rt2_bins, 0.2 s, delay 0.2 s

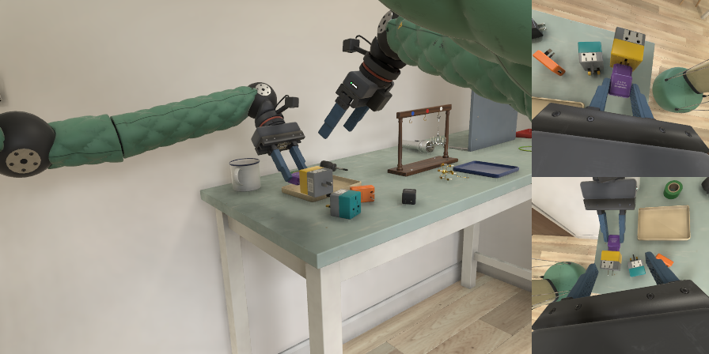R 700 -447 997, 30 56 -78, 88 -47 0, 84. L 735 -349 895, -47 -46 -75, -71 71 0, 36. Camera -61 -489 1100, 94 25 -25, 23 -97 -8

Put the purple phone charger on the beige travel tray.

0 128 128 128 128 128 128 60 133 129 135 129 128 146 194
